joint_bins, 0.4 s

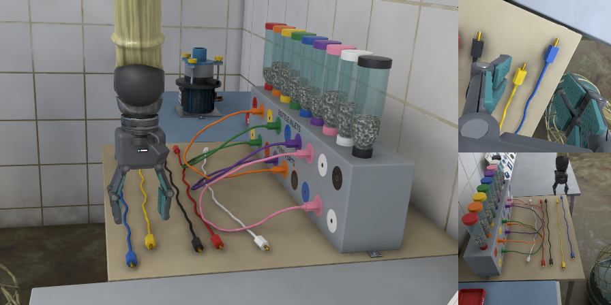R joints 128 35 -9 125 -109 -17 168, 489 -446 86, 0 -5 -100, -100 2 0, 70. Torso joints 807. Base. Camera 327 -1335 503, 32 89 -32, 94 -32 5

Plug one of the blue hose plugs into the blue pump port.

119 151 138 126 113 108 141 159 128 128 128 128
